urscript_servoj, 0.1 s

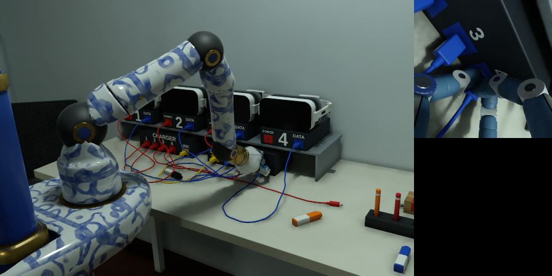R joints 35 60 18 111 -17 -42 46, 648 -134 33, 84 -1 -54, 27 -87 42, 4, tips 0 -12 144, -3 0 136, -7 12 144. Torso joints 572. Base. Camera -521 -792 612, 75 57 -33, 58 -81 -6
servoj([0.6076, 1.0461, 0.3104, 1.9418, -0.3046, -0.7334, 0.8006])
rq_move(248)
set_thumb([0.000, -0.012, 0.144])
set_index([-0.003, 0.000, 0.136])
set_middle([-0.007, 0.012, 0.144])
set_torso([0.572])
set_base([0.000, 0.000, 0.0000])

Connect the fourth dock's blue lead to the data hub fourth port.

servoj([0.6089, 1.0519, 0.3112, 1.9381, -0.3111, -0.7398, 0.7999])
rq_move(255)
set_thumb([0.000, 0.001, 0.137])
set_index([-0.004, -0.003, 0.136])
set_middle([0.007, -0.003, 0.133])
set_base([0.000, 0.000, 0.0001])
